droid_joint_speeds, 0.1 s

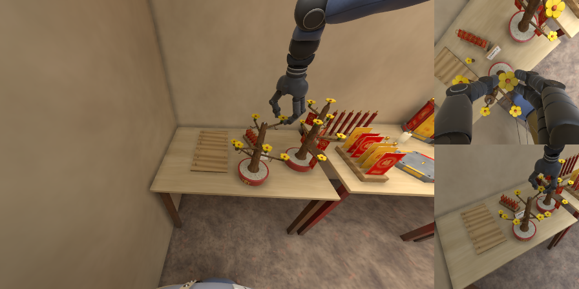R joints 142 36 -130 116 -71 24 -60, 700 -254 399, 13 -10 -99, -75 -66 -3, 27, tips 0 -25 176, 15 24 178, -15 24 177. Torso joints 555. Base. Head 3 41. Camera 139 -1 719, 75 4 -66, 5 -100 0

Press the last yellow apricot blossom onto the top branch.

[-0.01, 0.01, 0.00, 0.02, 0.00, -0.01, 0.01, 0.92, 0.000, 0.000, 0.000, 0.000, 0.000, 0.000, 0.000, 0.000, 0.000, -0.001, 0.000, 0.000, 0.00, 0.00, 0.00]
